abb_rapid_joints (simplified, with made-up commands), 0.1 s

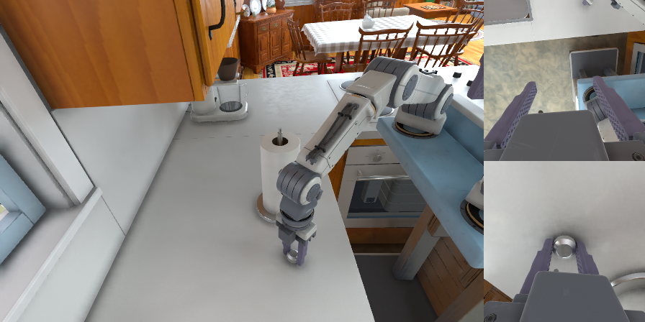R joints -42 58 61 0 61 -3, 700 199 18, 0 0 -100, 72 -69 0, 31. L joints 29 -2 69 0 114 -29, 521 317 467, 0 0 -100, 0 -100 0, 80. Torso joints 780. Camera 759 557 599, 10 -78 -61, -99 -5 -8
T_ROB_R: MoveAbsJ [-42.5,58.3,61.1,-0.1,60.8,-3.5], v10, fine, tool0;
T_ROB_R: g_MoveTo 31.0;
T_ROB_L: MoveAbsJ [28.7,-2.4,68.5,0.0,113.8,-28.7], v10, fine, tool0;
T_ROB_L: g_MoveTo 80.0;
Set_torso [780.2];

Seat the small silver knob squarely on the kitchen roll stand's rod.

T_ROB_R: MoveAbsJ [-42.4,56.1,60.6,-0.1,63.4,-8.6], v100, fine, tool0;
T_ROB_R: g_MoveTo 0.3;
